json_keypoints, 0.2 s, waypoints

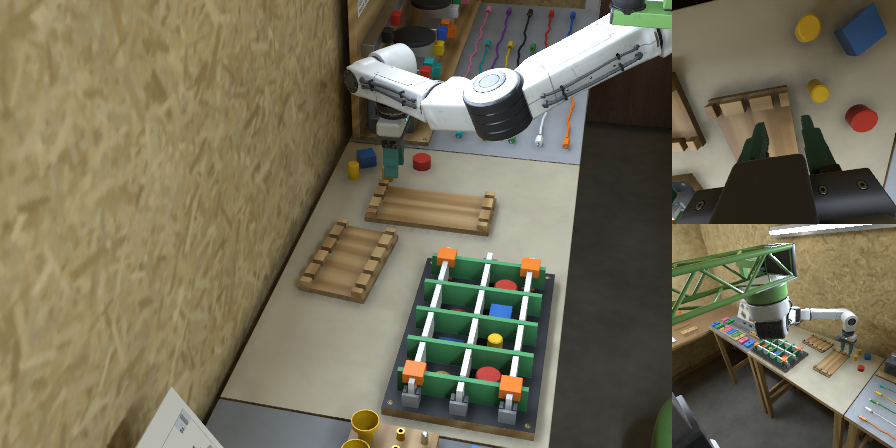R 849 -35 72, 0 0 -100, 2 -100 0, 42. Base. Camera 474 1520 1081, 25 -77 -59, -96 -28 -4
{"arm": {"points": [849.2, -35.1, 191.7, 848.1, -3.7, 71.8, 849.2, -65.7, 71.6]}, "base": [0.0, 0.0, 0.000]}

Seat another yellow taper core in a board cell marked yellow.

{"arm": {"points": [866.9, -69.9, 187.8, 866.7, -38.8, 67.8, 867.7, -100.9, 67.8]}, "base": [0.0, -0.1, 0.000]}
